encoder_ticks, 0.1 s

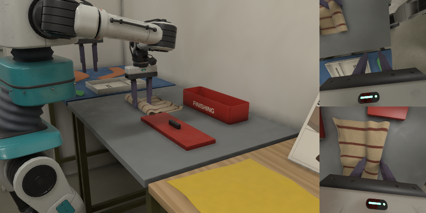R joints 78 9 -95 79 -101 82 -7, 465 3 14, 0 0 -100, -98 20 0, 52. L joints 90 64 -87 126 -88 92 140, 363 258 142, 0 0 -100, -98 20 0, 40. Torso joints 362. Base. Camera -275 -1026 408, 60 74 -31, 77 -63 -1
2935,2153,972,2950,904,2977,1967,52,3074,2780,1056,3480,1044,3099,3639,40,362,0,0,2048

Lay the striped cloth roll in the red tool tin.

2935,2153,972,2950,905,2977,1967,47,3074,2780,1056,3480,1044,3099,3639,40,362,0,0,2048
